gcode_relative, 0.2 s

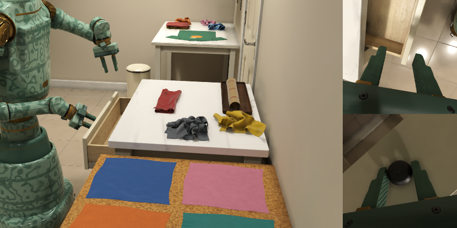R 400 -48 718, 78 32 -54, 0 86 51, 34. L 432 135 933, 22 0 -98, -98 0 -22, 40. Base. Camera 890 -1653 1461, -8 92 -38, 100 10 2

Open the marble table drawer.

T1 G91 G1 X-15.6 Y-0.2 Z0.1 A0.0 B0.0 C0.0 S23.7
